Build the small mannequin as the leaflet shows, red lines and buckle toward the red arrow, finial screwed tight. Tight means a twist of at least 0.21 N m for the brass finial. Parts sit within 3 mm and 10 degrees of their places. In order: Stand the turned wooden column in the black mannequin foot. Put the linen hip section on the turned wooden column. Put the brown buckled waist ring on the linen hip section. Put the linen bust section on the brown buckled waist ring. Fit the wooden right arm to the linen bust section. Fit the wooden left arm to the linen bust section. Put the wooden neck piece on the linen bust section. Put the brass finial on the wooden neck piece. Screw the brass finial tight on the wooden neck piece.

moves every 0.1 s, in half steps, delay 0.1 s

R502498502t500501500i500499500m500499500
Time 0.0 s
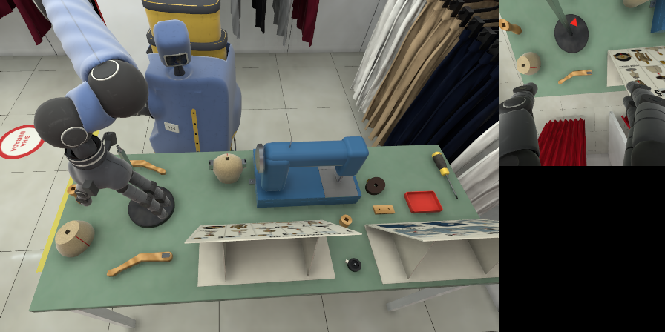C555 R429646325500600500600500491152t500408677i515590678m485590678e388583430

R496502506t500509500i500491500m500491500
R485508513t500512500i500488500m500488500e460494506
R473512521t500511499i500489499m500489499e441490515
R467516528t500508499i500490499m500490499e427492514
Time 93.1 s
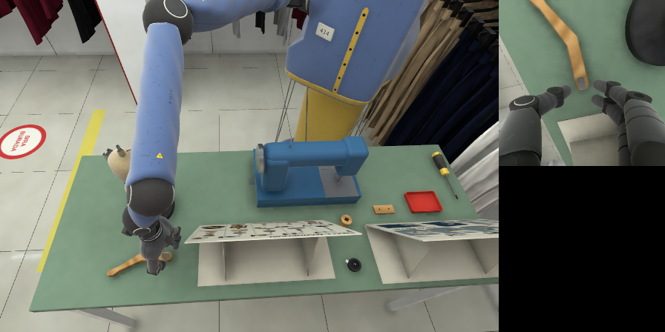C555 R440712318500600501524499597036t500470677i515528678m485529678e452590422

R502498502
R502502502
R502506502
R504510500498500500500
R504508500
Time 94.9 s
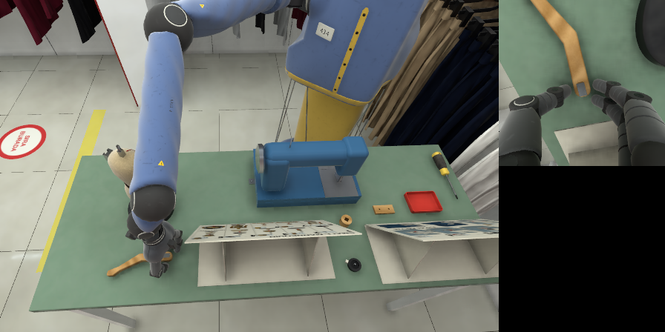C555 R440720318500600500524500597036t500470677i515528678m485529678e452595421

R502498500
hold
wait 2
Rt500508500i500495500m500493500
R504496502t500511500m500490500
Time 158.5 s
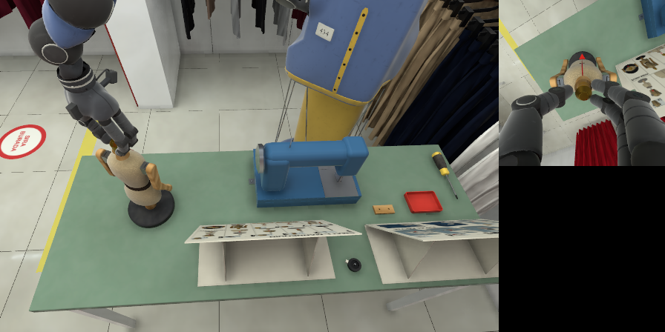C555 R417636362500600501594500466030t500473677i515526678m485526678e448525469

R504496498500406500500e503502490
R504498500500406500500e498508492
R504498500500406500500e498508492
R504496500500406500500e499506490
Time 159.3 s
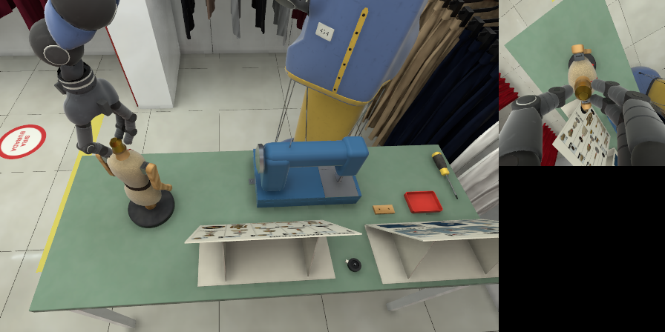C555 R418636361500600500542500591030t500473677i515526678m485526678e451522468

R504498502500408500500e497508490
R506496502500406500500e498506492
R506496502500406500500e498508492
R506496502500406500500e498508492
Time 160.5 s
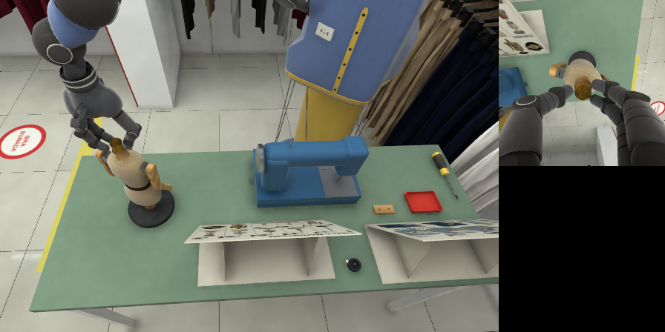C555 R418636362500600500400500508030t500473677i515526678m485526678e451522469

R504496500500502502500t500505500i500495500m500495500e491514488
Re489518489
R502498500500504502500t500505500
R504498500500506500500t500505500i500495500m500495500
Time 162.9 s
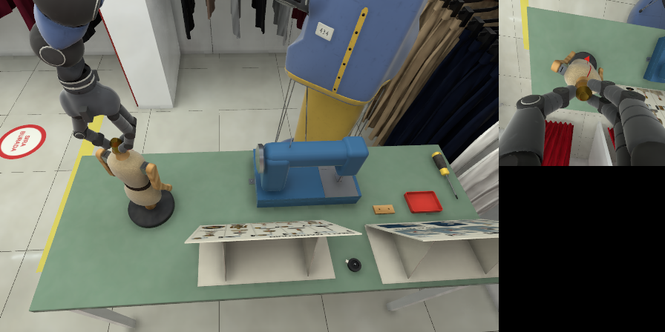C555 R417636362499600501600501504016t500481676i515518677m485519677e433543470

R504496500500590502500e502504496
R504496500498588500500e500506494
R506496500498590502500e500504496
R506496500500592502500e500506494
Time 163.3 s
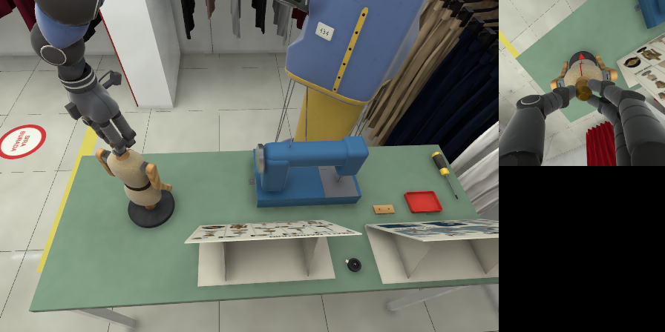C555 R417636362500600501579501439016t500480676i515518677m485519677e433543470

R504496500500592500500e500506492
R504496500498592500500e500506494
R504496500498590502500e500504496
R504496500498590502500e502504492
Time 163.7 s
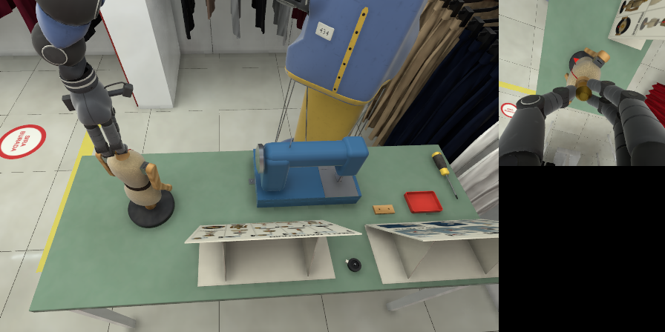C555 R418636363500600501521501402016t500480676i515518677m485519677e433543471

R504496498500590502500e502506492
R504496498498592500500e500506492
R504496498498592500500e500504494
R504496500498592500500e500506492
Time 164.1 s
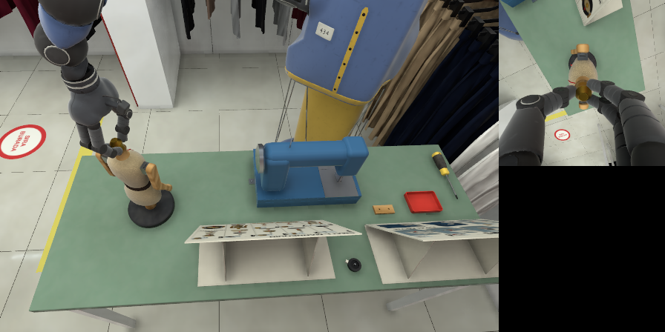C555 R418636362499600501453500412016t500480676i515518677m485519677e433543471

R504496498500584502500e503506490
R502496500500552502500
R502496500
hold
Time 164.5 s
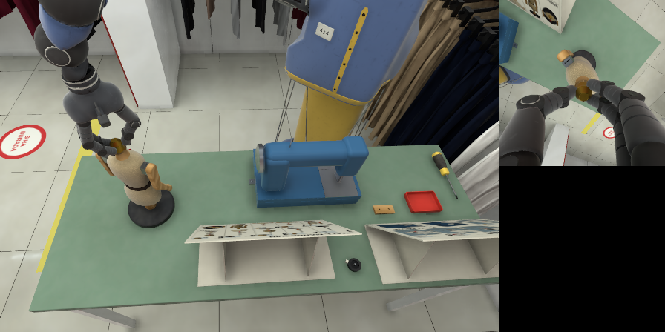C555 R419636362499600501413500450016t500480676i515518677m485519677e433543470

hold
Rt500512496i500491497m500490497e506496494
R502496500500496500500t500501500i500499500m500499500
Rt500499500i500501500m500501500e506496494
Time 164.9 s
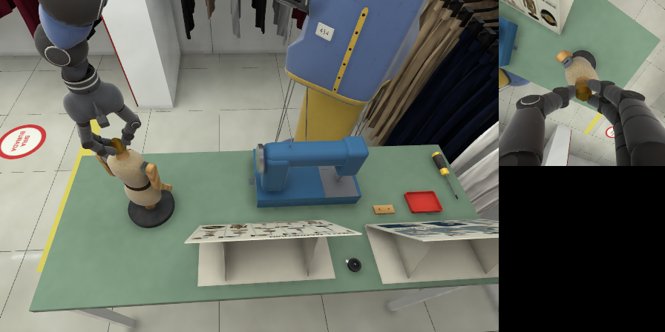C555 R419636362499600501412500453016t500480676i515518677m485519677e433543470

R502496500500494500500t500498500i500503500m500503500
R502496502500488500500t500497500i500504500m500504500
R502496502500478500500
R502496502500448500500t500498499
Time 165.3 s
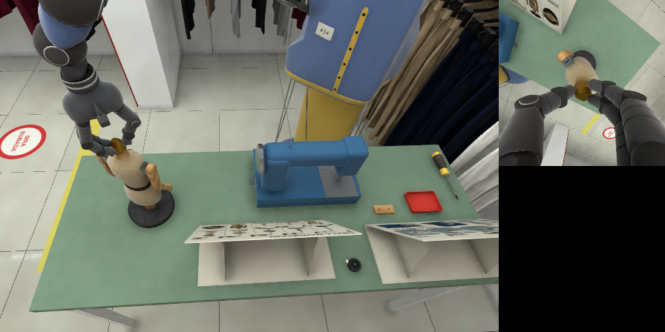C555 R418636362500600501414500448022t500476676i515521677m485522678e434541470

R502496502500420500500e514486495
R502496504500406500500t500499500i500502500m500501500
R502496504500404502500t500499501i500503500m500502500e516480495
R502496502502402500500t500498501
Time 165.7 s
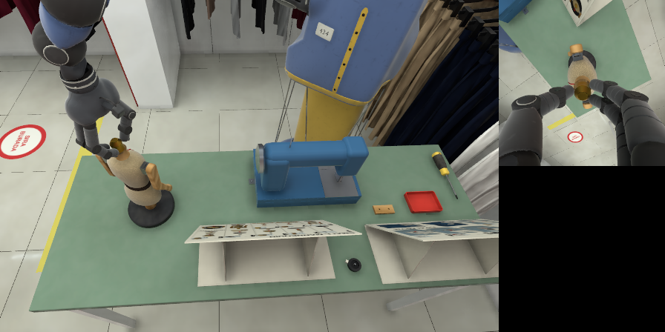C555 R418636362500600501454500411026t500475676i515523678m485524678e436538471

R502498500502400500500e519482489
R500498500500402500500
R500496500500400500500e522478493
R502496500502400500500
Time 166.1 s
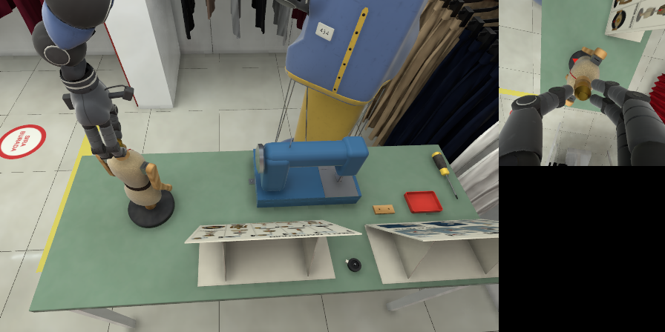C555 R418636362499600501527501404030t500473677i515525678m485526678e441532470

R502494500500402500500
R502496500500400500500e527476489
R500498500500400500500
R504496498500400500500
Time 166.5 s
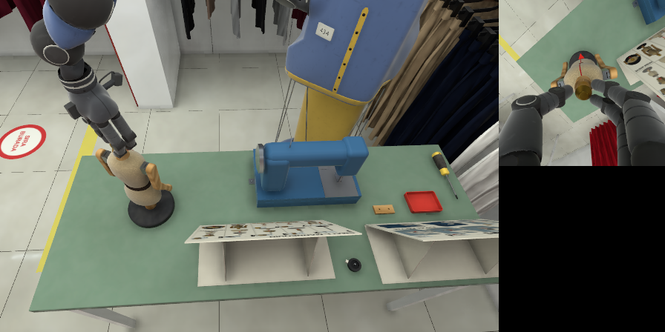C555 R417636362499600501587501450030t500473677i515526678m485526678e447526469

R504496498502404500500e513496487
R504496498500404500500e503504488
R502498500500406500500e498508492
R502496500500406500500e498508492
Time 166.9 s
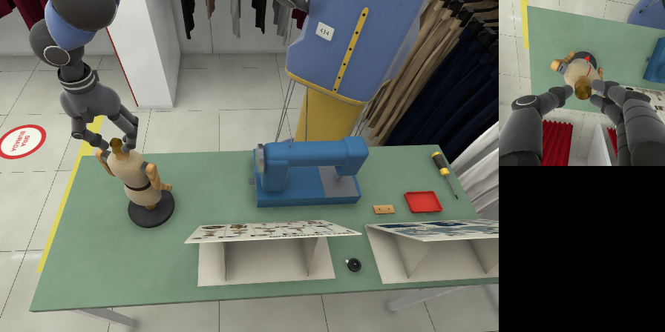C555 R417636361500600501597500523030t500473677i515526678m485526678e451522468

R506496498500406500500e497508490
R508496498502404500500e497510490
R506496500502406500500e499508490
R504498500500406500500e500506494
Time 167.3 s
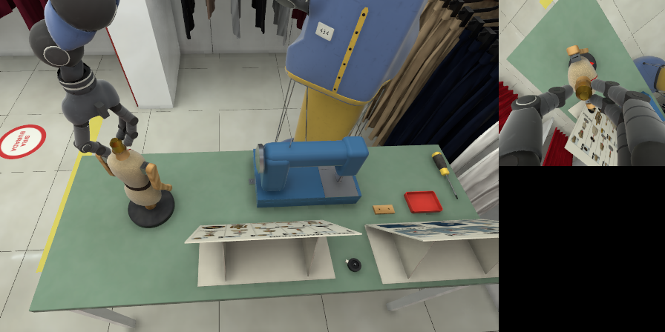C555 R418636361500600501556500583030t500473677i515526678m485526678e451523468

R504498502500406500500e498506494
R506496502500406500500e498506494
R506496502500406500500e498508492
R506496502502408500500e498508492
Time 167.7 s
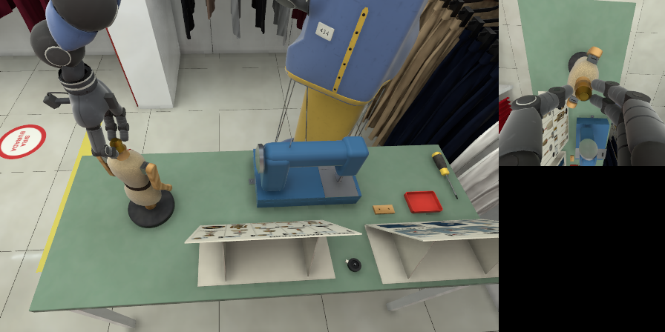C555 R418636361499600500487499599030t500473677i515526678m485526678e451522468

R506496502502406500500e498508492
R504498502500406500500e498506494
R504498504500406500500e498506494
R504496504502406500500e498506494
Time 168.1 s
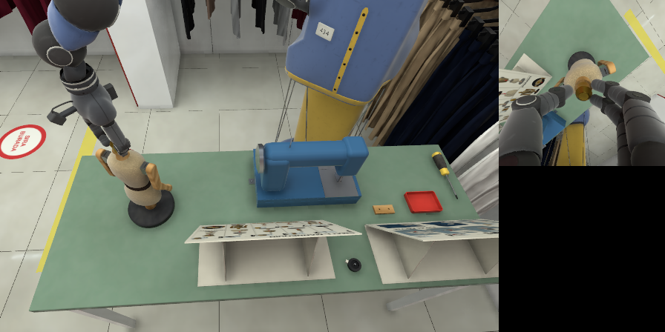C555 R418636361499600501424499565030t500473677i515526678m485526678e451522468

R504496502502408500500e498508492
R504498502500440500500
R504498502500476500500
hold
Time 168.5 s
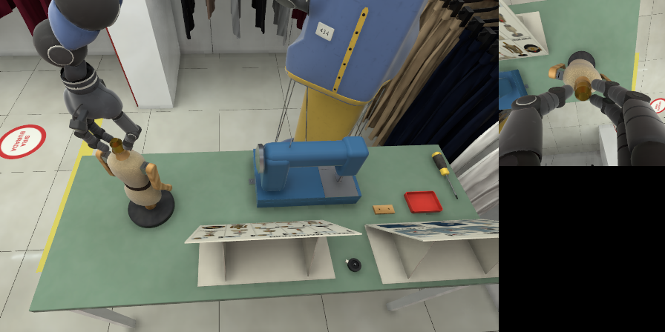C555 R418636362499600501400499509030t500473677i515526678m485526678e451522469

hold
R504496500500502500500t500502500i500498500m500498500e488516495
R504496500500504500500t500505500i500496500m500495500e482522497
R502498502500504500500
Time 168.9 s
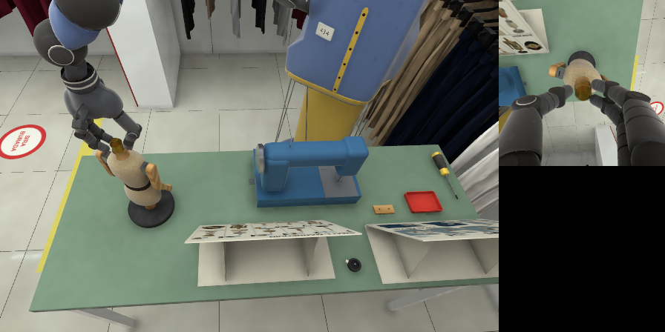C555 R419636361499600500400499507030t500473677i515525678m485526678e450522469

R504496502500504500500t500505500i500496500m500495500
R504494502500506500500t500505500i500496500m500495500
R504496500500514500500t500499500i500496500m500499500
R502496500500548500500t500505498i500498499m500496498
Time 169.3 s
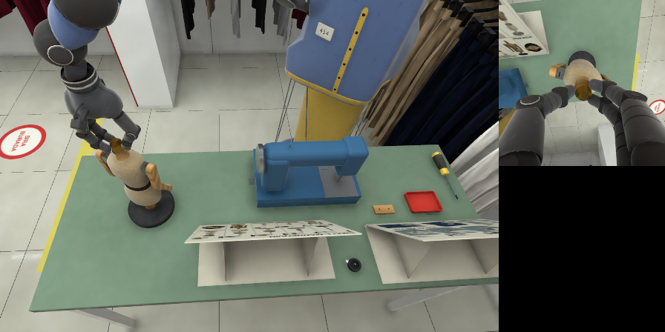C555 R419636362500600500401499510021t500478677i515521678m485521678e449523469

R502496498498586500500t500514494i500491497m500489496
R502498500498600500500t500522490i500486494m500483493
R502498500500598500500t500525489i500482493m500480492
R502496500500600500500i500483493
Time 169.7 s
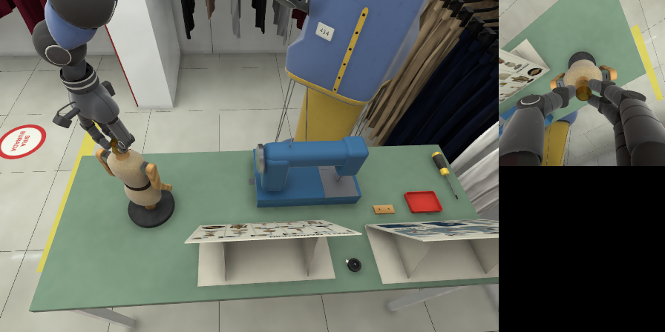C555 R418636361500600500421500561017t500480676i515519677m485520678e444529470

R502496500500600502500m500480492
R502496500500600502500t500524489e483530489
R502496500500600500500
R502496502498598500500
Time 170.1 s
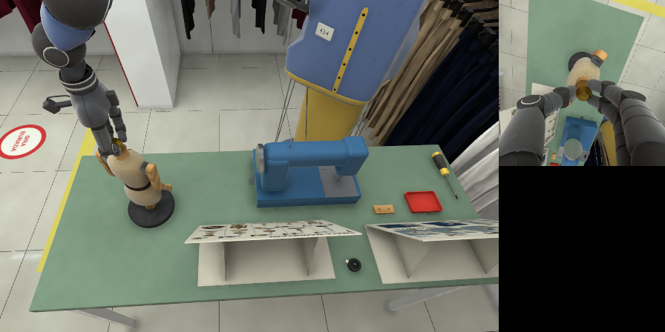C555 R418636361499600500486499599016t500481676i515519677m485520677e439535470

R502496502498596500500
R502496502500596500500e489526491
R504496502500594500500
R504496502500594500500
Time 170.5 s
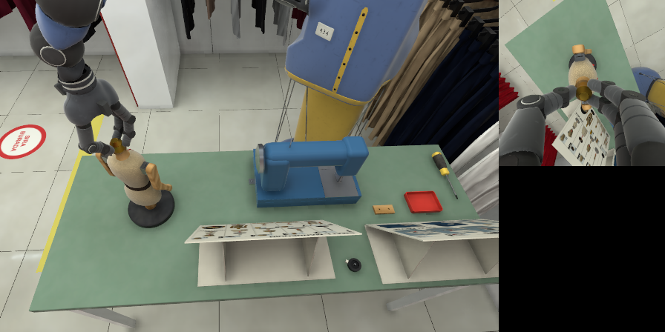C555 R417636361500600500558500582016t500481676i515519677m485520677e435541470

R504496502498592500500e490520493
R504496502498592502500e498508494
R504496502500590502500e502506492
R504496502500592500500e500506492
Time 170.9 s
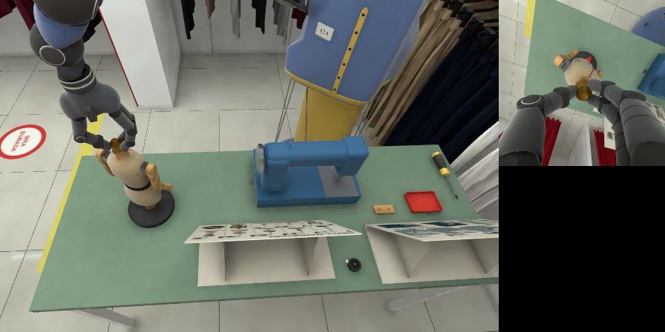C555 R417636362499600500597500524016t500481676i515519677m485520677e433544470

R506496500498590500500e500504494
R506496502498590500500e500504494
R506496502500592500500e500506494
R506496500500590500500e500506492
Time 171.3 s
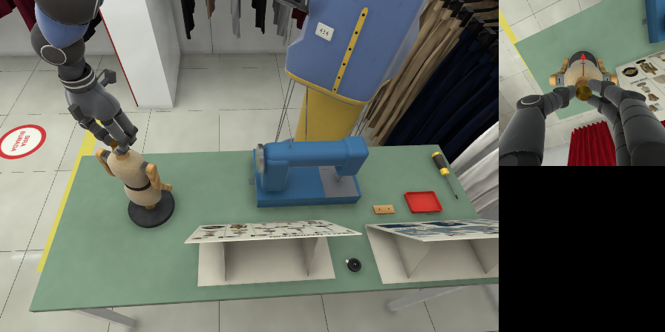C555 R417636362500600500589500455016t500480676i515519677m485520677e433544471

R506496500500590502500e502504494
R506496500498590502500e500504494
R506496500498590500500e500506494
R504496500498590500500e500506494
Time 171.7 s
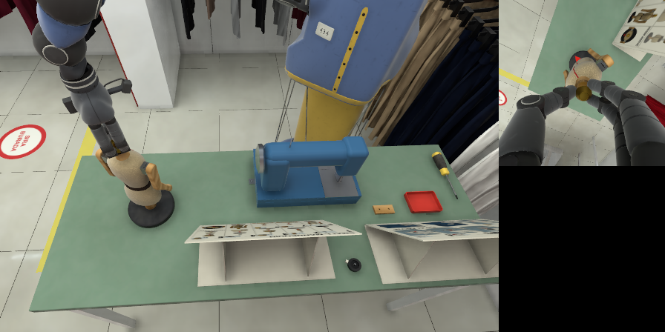C555 R418636363499600500539501408016t500480676i515518677m485519677e432543471

R504496498500592500500e502506492
R506496498500590500500e502506492
R506496498498592500500e500506494
R504496498498592502500e500506494
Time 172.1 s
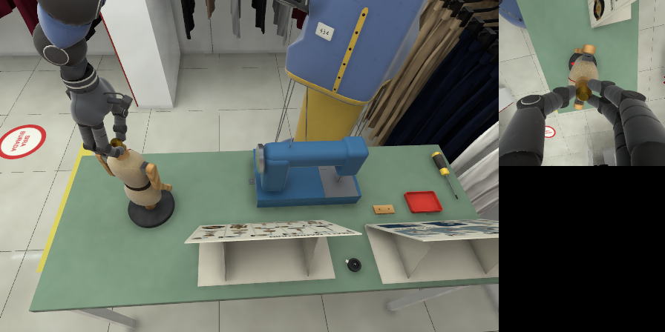C555 R418636363500600501471501404016t500480676i515518677m485519677e433544471

R504496498500592502500e502504492
R504496498500586500500e502504492
R504496498498556500500
hold
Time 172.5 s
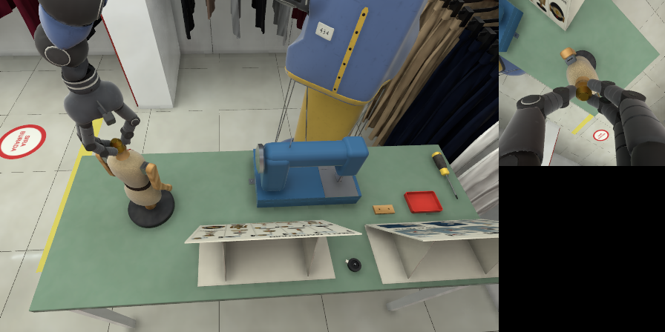C555 R419636362500600501416500445016t500480676i515518677m485519677e433543470

R502496500500502500500
hold
Rt500519492i500487495m500485494
Rt500507497i500495498m500494498e506496496
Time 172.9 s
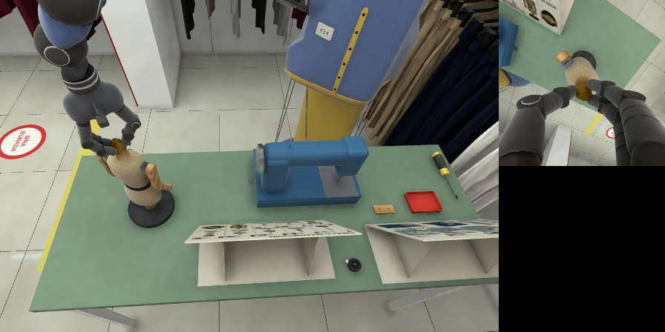C555 R419636362500600501412500453016t500480676i515518677m485519677e432544470

R502496500500496500500t500499500i500501500m500501500
R502496500500494500500t500498500i500502500m500502500
R502496502500494502500t500497500i500503500m500503500e504498496
R504496502500490502500t500497500i500504500m500504500e506496496
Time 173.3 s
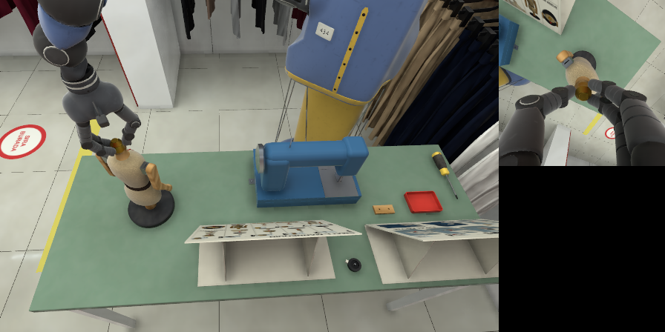C555 R419636362500600501413500452020t500478676i515520677m485521678e433543470

R504496502500480500500m500503500
R502496502500452500500t500498500
R502496502500422500500t500498500i500502500m500502500e510488497
R502496502500406500500
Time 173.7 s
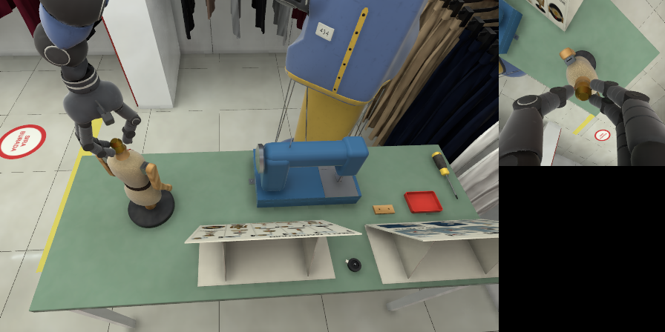C555 R418636362499600501424500435026t500475676i515524677m485524678e434541471

R502496502500404500500i500502500e516482493
R500498502500402500500t500499500i500501501
R502496502502402500500i500501501e520480491
R500496502502402500500
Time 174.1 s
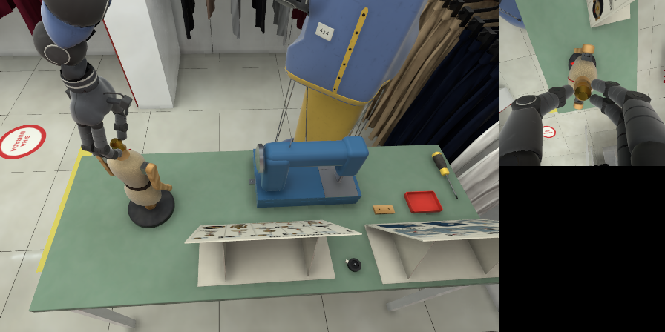C555 R418636362500600500488500401030t500473676i515525677m485526678e438536471

R502496500500400500500e524478491
R500498500500400500500
R500496500500402500500
R502496498500400500500e527476489
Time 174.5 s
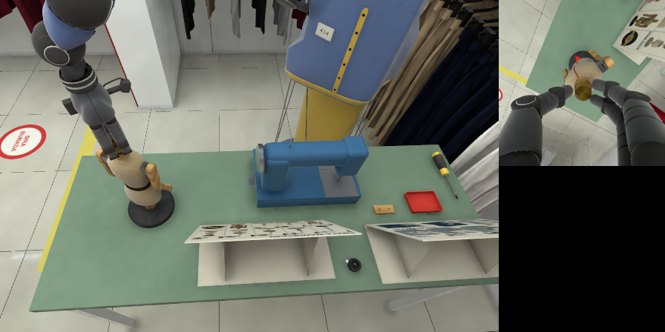C555 R417636362500600501560501420031t500473676i515526678m485526678e443530470

R502498498500400500500
R504494498500400502500
R504496500500402502500e515490489
R502496500500404500500e504502492
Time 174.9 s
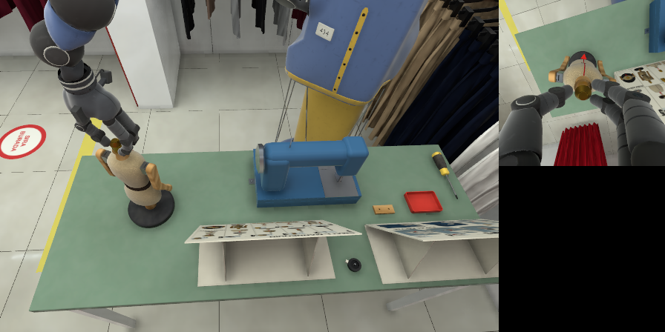C555 R417636362500600501599500485031t500473676i515526678m485526678e450523469

R502498500500406500500e498508492
R504498498500408500500e497508490
R506496498500406500500e499506490
R506496500500404500500e499508490
